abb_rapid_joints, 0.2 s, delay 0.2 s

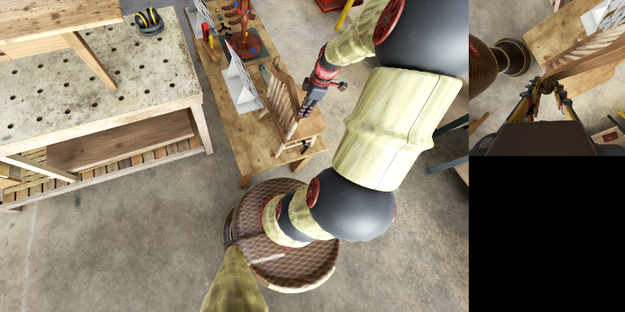R joints 28 0 34 106 0 40 -95, 438 -215 516, 0 0 -100, 92 -40 0, 27. Torso joints 330. Base. Camera 31 177 1236, 35 -8 -93, -23 -97 0
MoveAbsJ [28.2,0.4,33.6,106.3,0.4,39.5,-94.9], vmax, fine, tool0;
g_MoveTo 27.4;
Set_torso [330.4];
Set_base [0.0,0.0,0.0];

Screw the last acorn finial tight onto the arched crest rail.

MoveAbsJ [28.1,0.4,33.6,106.4,0.4,39.3,-43.1], vmax, fine, tool0;
g_MoveTo 0.0;
